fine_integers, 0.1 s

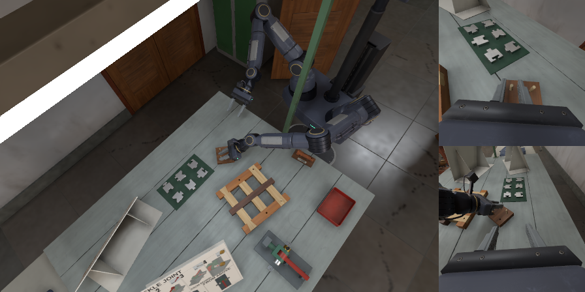R 506 -245 180, 79 21 -57, 26 -97 0, 60. L 696 -126 58, 67 -40 -63, -51 -86 0, 24. Base. Camera 953 365 1251, -21 -41 -89, -80 60 -8
50620,-24525,18031,-26566,-3513,-13896,5983,69556,-12565,5762,25533,-7031,12164,2400,0,0,0

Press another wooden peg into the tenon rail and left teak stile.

50616,-24538,18026,-26568,-3521,-13900,5983,69768,-12652,5063,25529,-7025,12193,2400,3,4,1
